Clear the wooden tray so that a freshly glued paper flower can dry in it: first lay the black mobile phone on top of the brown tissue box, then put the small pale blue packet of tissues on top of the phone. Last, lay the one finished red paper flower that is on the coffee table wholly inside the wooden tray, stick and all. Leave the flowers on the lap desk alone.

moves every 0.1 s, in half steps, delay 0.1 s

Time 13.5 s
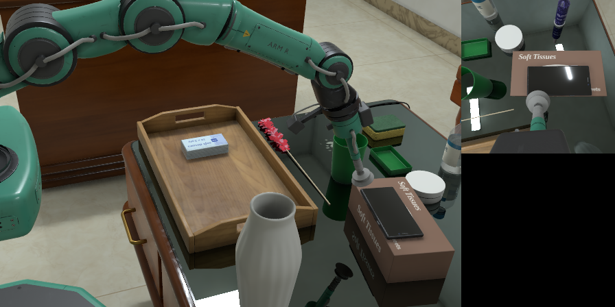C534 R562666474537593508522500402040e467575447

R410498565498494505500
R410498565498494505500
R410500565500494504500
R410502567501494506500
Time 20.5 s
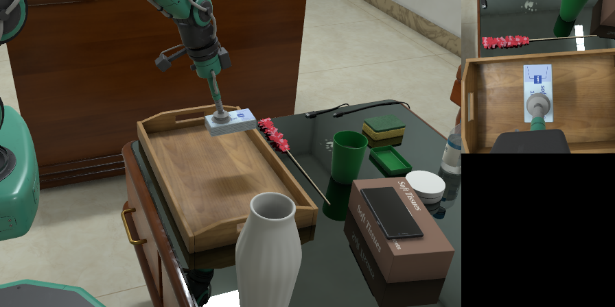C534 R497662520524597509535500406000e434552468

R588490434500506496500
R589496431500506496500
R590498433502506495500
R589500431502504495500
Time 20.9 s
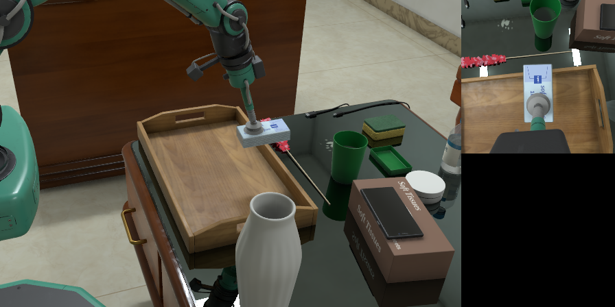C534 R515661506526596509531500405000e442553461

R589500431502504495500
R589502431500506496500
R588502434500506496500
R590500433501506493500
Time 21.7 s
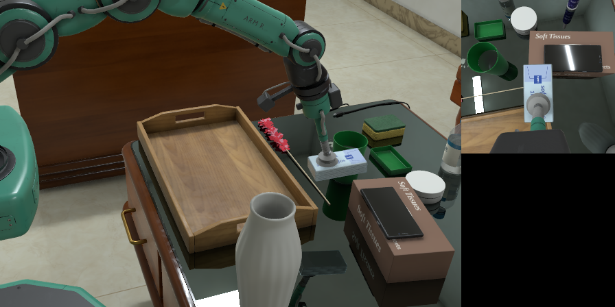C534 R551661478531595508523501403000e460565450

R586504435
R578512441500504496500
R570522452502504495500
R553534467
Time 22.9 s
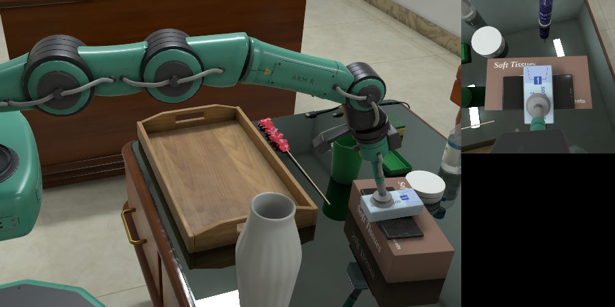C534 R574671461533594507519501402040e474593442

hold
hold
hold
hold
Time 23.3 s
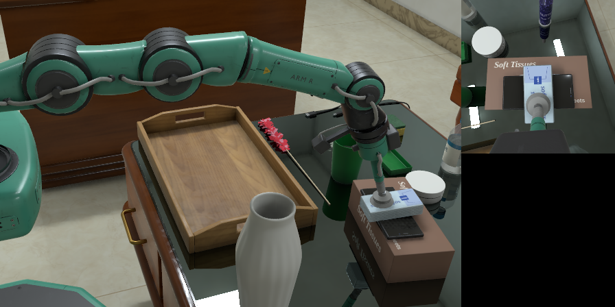C534 R574671461533594507519501402040e474592442

hold
R496498497
R496496497
R496496497
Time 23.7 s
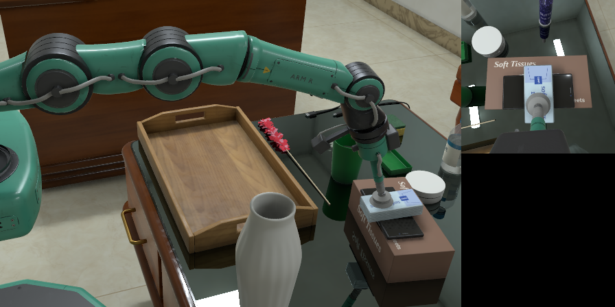C534 R573671461533594507519501402040e474592442

hold
hold
R496478500
R487458502
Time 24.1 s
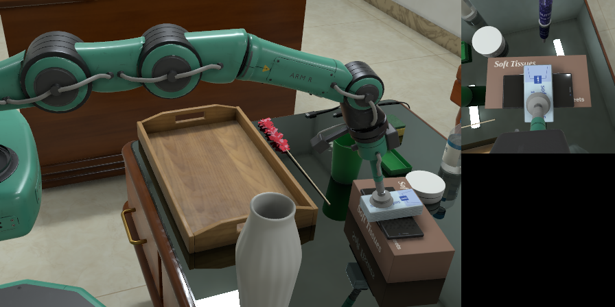C534 R573670461533594507519501402040e474591442

R468444516501502502500
R445450534500502504500
R426470553499504507500
R416492560500504509500
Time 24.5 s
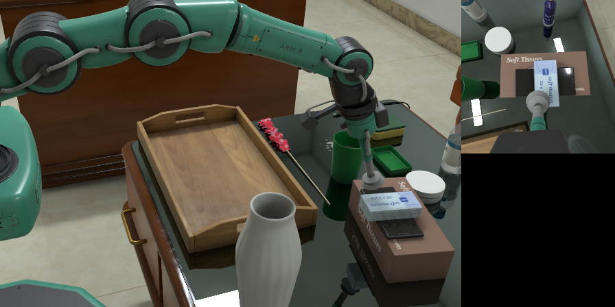C534 R566661466532595507518501402040e469578443

R411506564501504511500
R411506564501504511500
R411508564499504512500
R411506564499504512500
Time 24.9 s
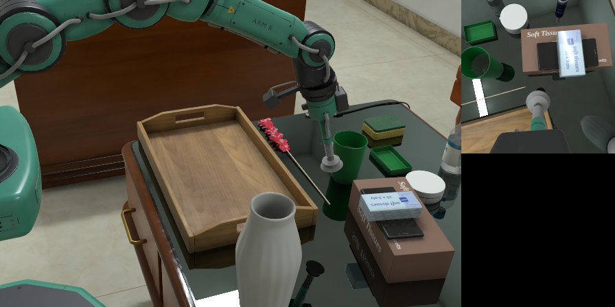C534 R547662480526596506514502401040e461567450

R411508564498506510500
R413508563500506509500
R412512562501504511500
R412514562501504511500
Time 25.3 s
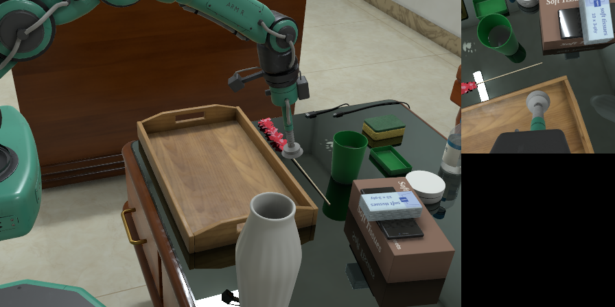C534 R529664493520598504510502401040e454561456

R413518563499504512500
R415520562498504510500
R414524561500504509500
R414524561500506509500
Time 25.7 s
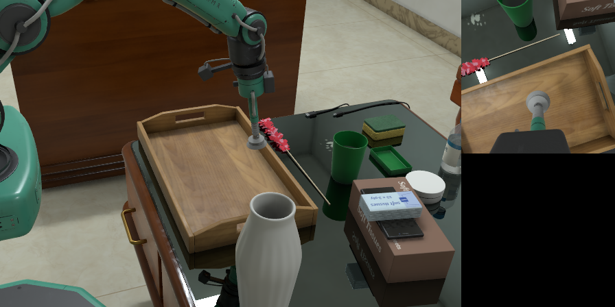C534 R511668507513599502507501400040e448560463

R414528561500506509500
R416532560500504509500
R417534557500504509500
R421532557500504509500
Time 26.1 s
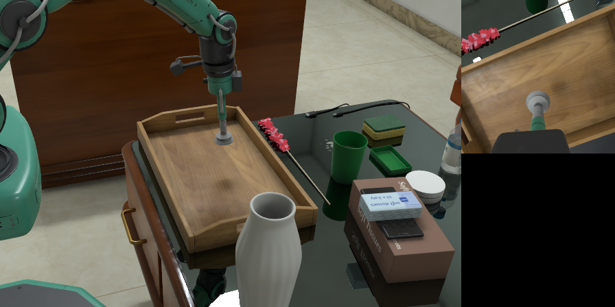C534 R494674520507600501504501400040e442561471

R429530551500504509500
R436526543500504509500
R448520535
R461514529500502504500
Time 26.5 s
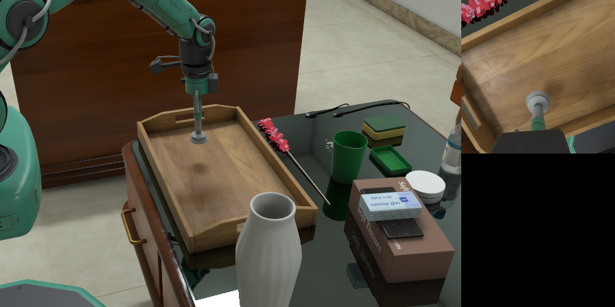C534 R479681530501600500500500400040e439565478

R479508515
hold
hold
hold
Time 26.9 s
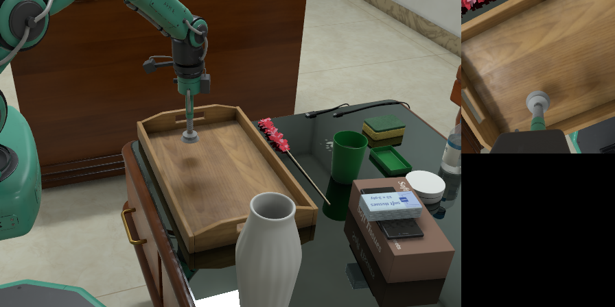C534 R476682533500600500500500400040e437567481

hold
hold
R501496497
hold
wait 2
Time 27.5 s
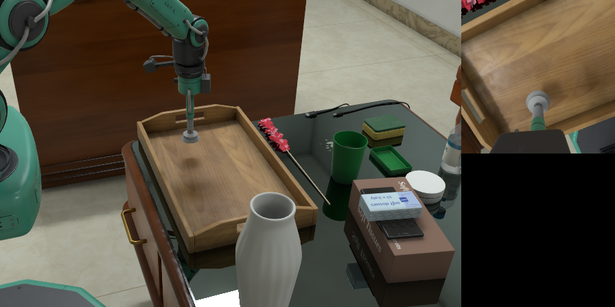C534 R476682533500600500500500400040e437567481

R497522499
R497546499
R497556499
R500544500
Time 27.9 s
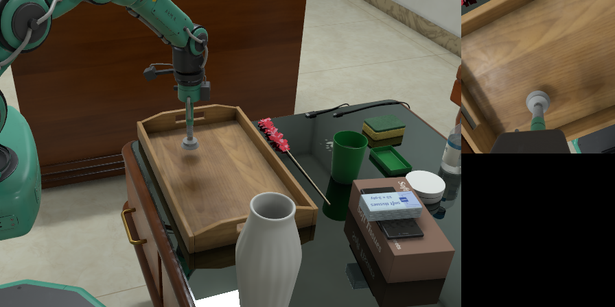C534 R476688533500600500500500400040e438570482

R500534500
R499522498
R499512498
hold
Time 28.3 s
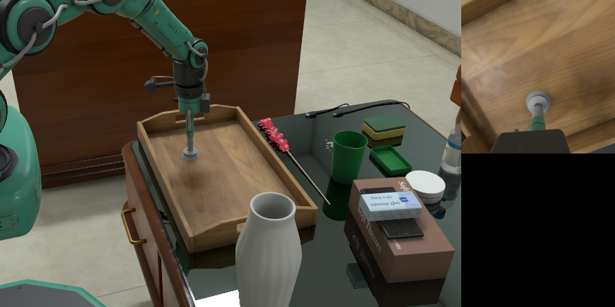C534 R476695533500600500500500400040e439575484

hold
R499498498500500500460
hold
hold
hold
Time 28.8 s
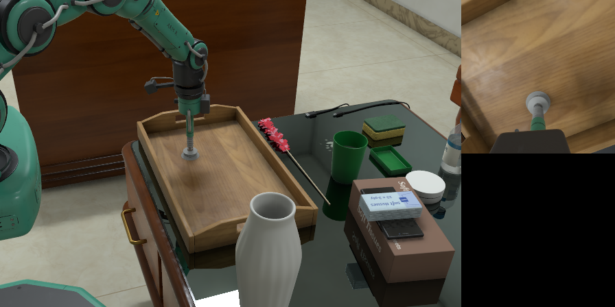C534 R476695533500600500500500400000e439575484

hold
hold
R500498500502500499500
R494498492502496499500
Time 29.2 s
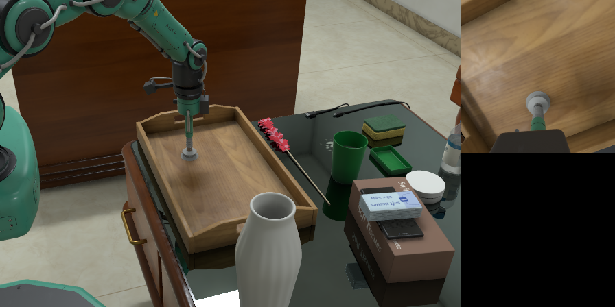C534 R475695532500600500500500400000e439576484

R483498479500490500500
R471498468500484500500
R463498461500482500500
R461498457500480500500
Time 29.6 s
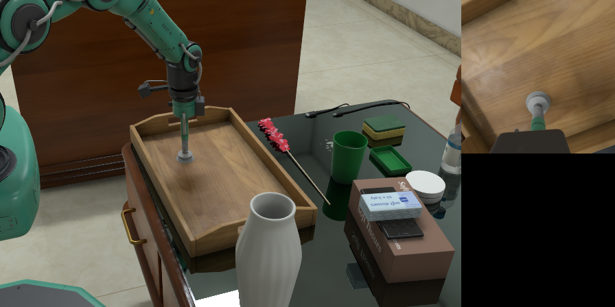C534 R472695529500600500506500400000e438572482

R463498456500480500500
R463498456500480500500
R463498456500480500500
R465496457500480500500
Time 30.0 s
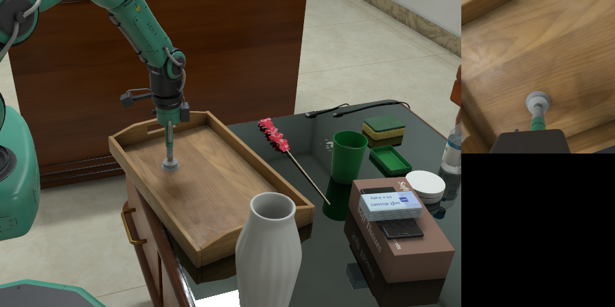C534 R464695520500600500520500402000e434565479

R470496461500482500500
R477496471500488500500
R483496479500492500530
R492496488500496500500
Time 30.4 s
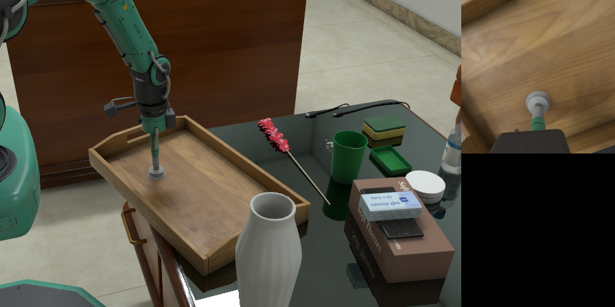C534 R457695512500600500532500405000e431561475

hold
hold
hold
hold
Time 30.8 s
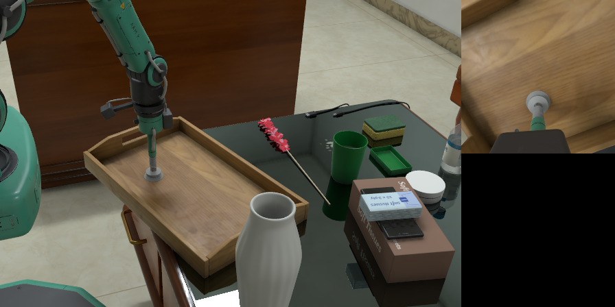C534 R456695511500600500534500406040e430559474

hold
hold
R499502498
hold
hold
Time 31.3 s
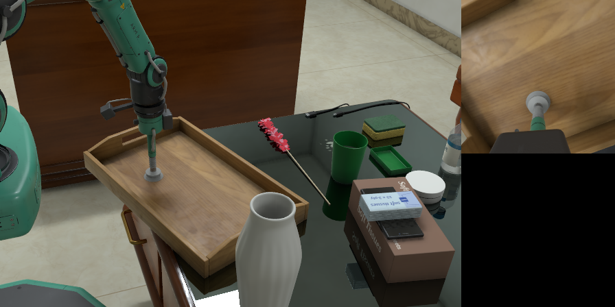C534 R456695510500600500534500406040e431560474

hold
R509474500
R522448505
R538420510
R552414514501504497500
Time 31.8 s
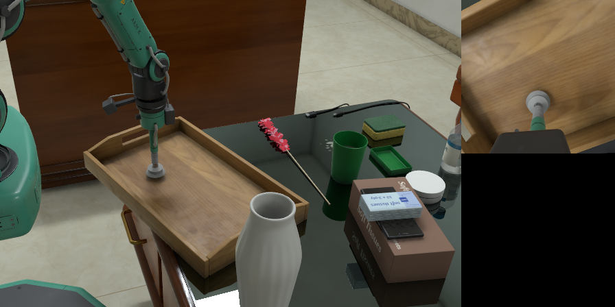C534 R458690511500600501534500406040e430557472

R576426523504512494500
R594452527506520490500
R606476530509526487500
R610492532513528485500
